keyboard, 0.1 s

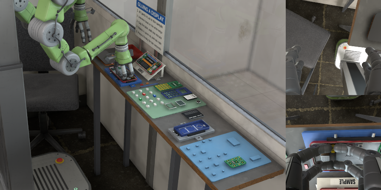R -42 946 1827, 11 99 5, -47 1 88, 2, tips 18 -9 131, 18 9 130, -18 6 130, -18 -6 129. L -294 883 2172, 0 100 0, 57 0 -82, 126, tips 18 74 147, 18 -74 147, -18 -74 147, -18 74 147. Base. Camera 961, 2 49 87, 100 -5 0

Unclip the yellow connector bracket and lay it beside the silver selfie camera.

R> f2 x2
